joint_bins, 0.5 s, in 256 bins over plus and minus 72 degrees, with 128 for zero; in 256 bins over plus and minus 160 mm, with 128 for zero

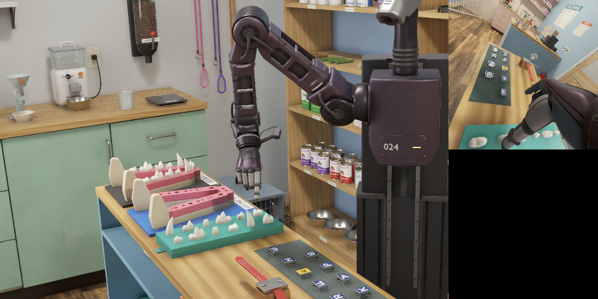R joints -23 143 -80 141 85 56 5, 194 -365 131, 4 9 -100, 98 17 5, 61, tips 13 -11 103, 13 89 104, 5 37 62, -9 33 56, -18 32 50. Torso joints 712. Base. Camera 1787 19 712, -92 -27 -27, -27 96 -5

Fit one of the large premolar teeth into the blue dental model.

127 129 122 128 139 129 128 193 128 128 128 128 128 128 128 128 128 128 128 128 128 128 128 128 128 128 128
